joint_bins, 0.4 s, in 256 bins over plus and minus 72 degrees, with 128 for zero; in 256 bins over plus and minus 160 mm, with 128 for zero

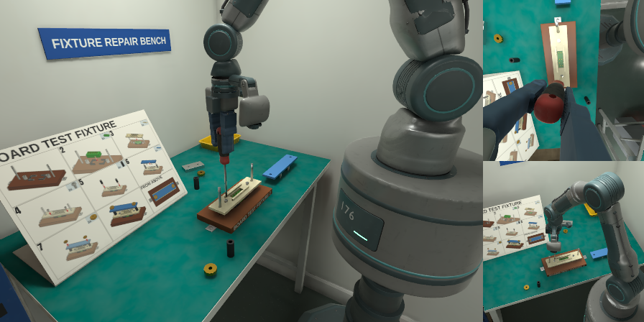R joints 29 22 122 0 36 -47, 419 -213 215, 0 0 -100, -30 95 0, 30. Torso joints 258. Base. Camera 589 408 483, -29 -85 -43, -95 32 0

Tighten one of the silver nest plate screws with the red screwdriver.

129 128 128 129 128 43 60 128 128 128 128
